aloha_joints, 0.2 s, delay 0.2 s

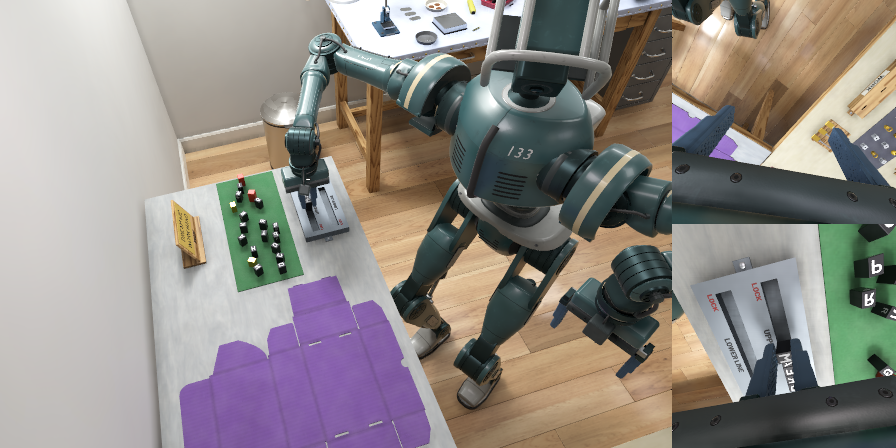R joints 60 84 -70 126 -99 83 -24, 333 -355 49, 0 0 -100, 91 -42 0, 17. L joints 15 109 4 128 117 -94 37, 292 356 241, 0 0 -100, 0 100 0, 110. Torso joints 393. Base. Camera 835 390 1031, -40 -50 -77, -75 66 -4
[0.265, 1.908, 0.074, 2.233, 2.043, -1.633, 0.645, 1.00, 1.040, 1.473, -1.227, 2.193, -1.721, 1.450, -0.420, 0.15, 0.393, 0.000, 0.000, 0.000]

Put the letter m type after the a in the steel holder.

[0.265, 1.908, 0.073, 2.233, 2.043, -1.633, 0.645, 1.00, 1.030, 1.478, -1.233, 2.187, -1.729, 1.435, -0.426, 0.08, 0.393, 0.000, 0.000, 0.000]
